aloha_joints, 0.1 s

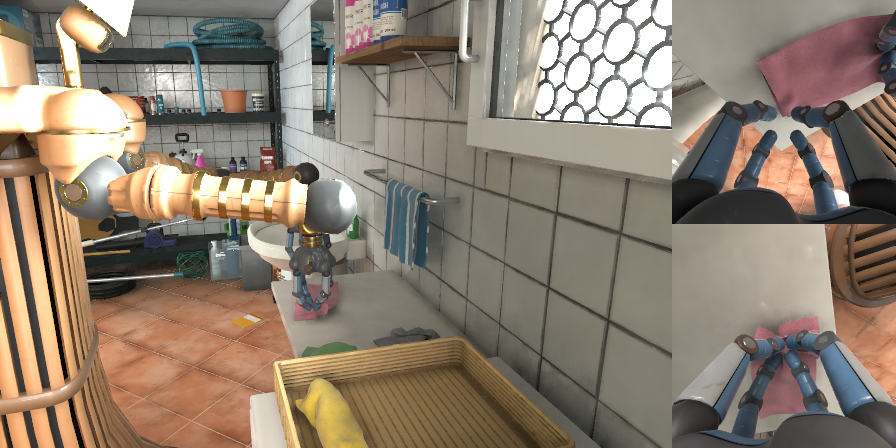R joints 24 86 -104 108 81 -78 -28, 580 16 37, 0 0 -100, -41 91 0, 5, tips 0 -12 178, 18 0 178, 0 13 178, -18 1 177. L joints 52 72 -86 114 74 -100 154, 619 214 99, 0 0 -100, 6 -100 0, 36, tips 0 28 179, 28 0 179, 0 -28 179, -27 0 178. Torso joints 279. Base. Camera 252 -1242 611, 29 92 -25, 95 -30 -1
[0.900, 1.255, -1.506, 1.994, 1.297, -1.753, 2.689, 0.19, 0.000, 0.028, 0.179, 0.028, 0.000, 0.179, 0.000, -0.028, 0.179, -0.027, 0.000, 0.178, 0.415, 1.503, -1.819, 1.889, 1.420, -1.355, -0.494, 0.03, 0.000, -0.012, 0.178, 0.018, 0.000, 0.178, 0.000, 0.013, 0.178, -0.018, 0.001, 0.177, 0.279, 0.000, 0.000, 0.000]

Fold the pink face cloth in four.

[0.900, 1.255, -1.507, 1.994, 1.296, -1.753, 2.689, 0.18, 0.000, 0.028, 0.179, 0.028, 0.000, 0.179, 0.000, -0.028, 0.179, -0.027, 0.000, 0.178, 0.417, 1.517, -1.795, 1.897, 1.442, -1.374, -0.495, 0.00, 0.000, 0.008, 0.165, -0.011, 0.000, 0.158, 0.000, -0.017, 0.157, 0.011, 0.000, 0.158, 0.279, 0.000, 0.000, 0.000]
